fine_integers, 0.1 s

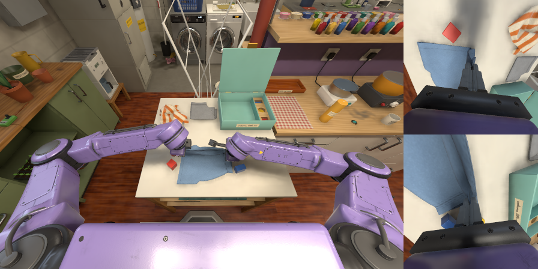R 427 -127 71, 38 0 -92, 92 -7 38, 4. L 415 85 123, 29 0 -96, 95 -7 29, 4. Base. Head 0 55. Camera 123 0 651, 57 0 -82, 0 -100 0
42697,-12665,7074,20802,19471,4150,439,41529,8490,12291,21377,19893,3160,409,0,0,0,-10,9594

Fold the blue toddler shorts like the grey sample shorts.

40873,-12506,6429,20475,19187,4643,0,37909,8800,10905,21184,19709,3657,199,14,0,1,13,9591
